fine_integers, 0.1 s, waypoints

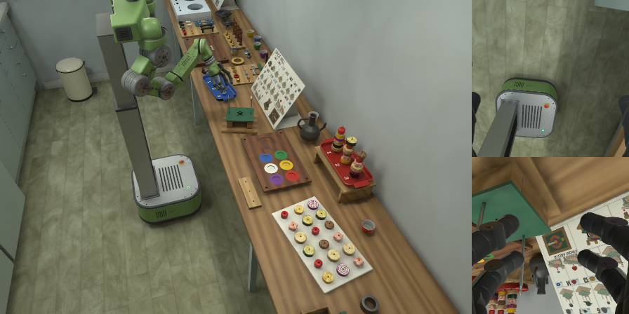R 433 -126 1031, 44 -35 -83, 64 77 2, 51, tips 19 -33 147, 18 33 147, -18 33 147, -18 -33 147. L 94 751 1008, 0 0 -100, 100 10 0, 126, tips 18 74 147, 18 -74 147, -18 -74 147, -18 74 147. Base. Camera 4 -1731 2141, 20 67 -71, 96 -29 0
43307,-12594,103103,8799,24070,-2484,5063,1856,-3344,14670,1842,3318,14670,-1842,3305,14655,-1842,-3337,14655,9446,75059,100795,21105,23249,12,12610,1842,7399,14658,1842,-7404,14655,-1842,-7405,14655,-1842,7407,14654,0,0,0

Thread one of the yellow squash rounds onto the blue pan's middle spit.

51048,-20564,108601,9166,23845,-2732,5017,1856,-3268,14647,1842,3280,14663,-1842,3259,14648,-1842,-3365,14657,9513,74971,100815,21132,23202,24,12610,1842,7401,14657,1842,-7409,14653,-1842,-7409,14653,-1842,7409,14653,-15,-21,-7
